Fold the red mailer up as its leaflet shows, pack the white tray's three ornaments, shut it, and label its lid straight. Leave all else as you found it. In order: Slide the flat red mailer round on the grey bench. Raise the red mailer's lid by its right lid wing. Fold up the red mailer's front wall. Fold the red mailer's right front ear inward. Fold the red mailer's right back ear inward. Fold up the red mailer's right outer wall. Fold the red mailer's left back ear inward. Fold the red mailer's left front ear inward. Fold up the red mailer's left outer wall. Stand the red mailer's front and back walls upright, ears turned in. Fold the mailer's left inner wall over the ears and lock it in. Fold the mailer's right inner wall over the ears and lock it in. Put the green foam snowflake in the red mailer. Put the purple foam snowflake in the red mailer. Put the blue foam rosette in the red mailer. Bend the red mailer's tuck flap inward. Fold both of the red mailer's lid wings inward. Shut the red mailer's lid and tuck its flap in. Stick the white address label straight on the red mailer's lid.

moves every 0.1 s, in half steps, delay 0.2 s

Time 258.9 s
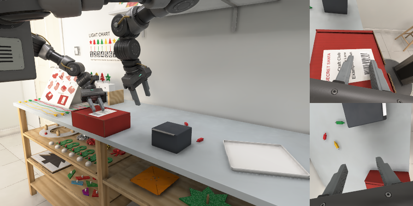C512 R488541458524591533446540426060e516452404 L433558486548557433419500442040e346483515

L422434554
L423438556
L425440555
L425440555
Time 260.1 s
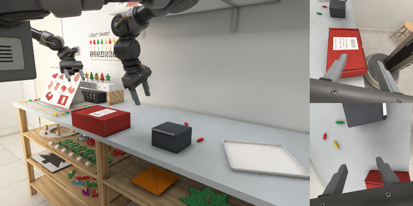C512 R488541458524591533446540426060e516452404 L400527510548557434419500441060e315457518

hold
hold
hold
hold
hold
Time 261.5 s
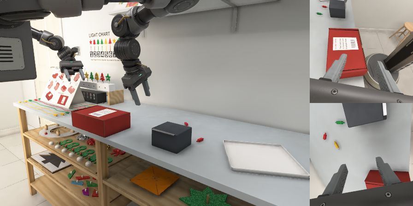C512 R488541458524591533446540426060e516452404 L400527510548557433419500442060e315456518

hold
hold
hold
hold
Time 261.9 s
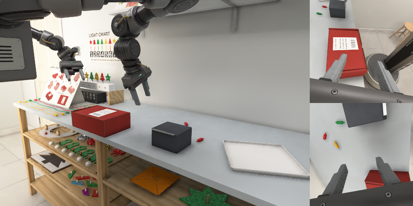C512 R488541458524591533446540426060e516452404 L400527510548557433419500442060e315456518

done
